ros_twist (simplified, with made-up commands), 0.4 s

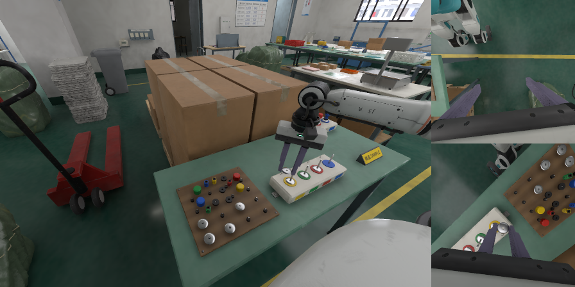R 338 -491 117, 0 1 -100, 87 50 1, 32. L 417 342 281, 0 0 -100, 0 100 0, 128. Base. Camera 141 -50 528, 66 -46 -59, -58 -82 0

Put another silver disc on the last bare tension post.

right_twist: {linear: {x: -0.041, y: -0.233, z: 0.002}, angular: {x: 0.00, y: 0.00, z: -0.07}}
right_gripper: {position: 0.027}
left_twist: {linear: {x: 0.000, y: 0.000, z: 0.000}, angular: {x: 0.00, y: 0.00, z: 0.00}}
left_gripper: {position: 0.128}
cmd_vel: {linear: {x: 0.000, y: 0.000}, angular: {z: 0.000}}
